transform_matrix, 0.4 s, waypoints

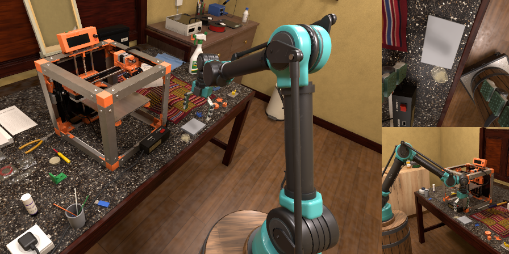R 845 113 109, -7 6 -100, -68 -74 0, 116. Camera -50 359 778, 75 -19 -63, -15 -98 12
matrix: 0.733 -0.677 -0.067 0.845 -0.674 -0.736 0.056 0.113 -0.087 0.004 -0.996 0.109; gripper: 0.116

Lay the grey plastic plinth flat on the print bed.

matrix: 0.709 -0.702 -0.066 0.863 -0.700 -0.712 0.058 0.118 -0.088 0.005 -0.996 0.086
